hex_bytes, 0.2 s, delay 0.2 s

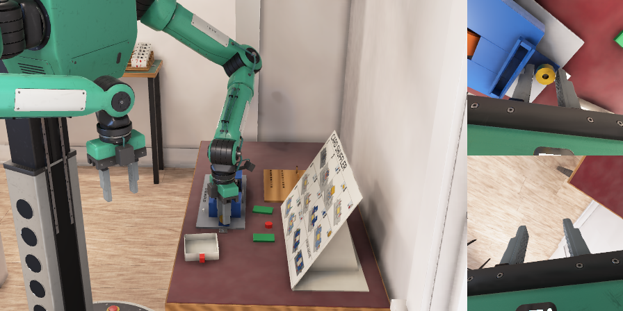R -234 572 1092, 1 100 1, 79 -1 62, 50. L -26 872 1502, 0 100 0, 39 0 -92, 31. Base. Camera 902, 0 41 91, 100 0 0

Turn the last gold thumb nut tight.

8008008008008008008C08097FF7F88038002A6B7D800800800
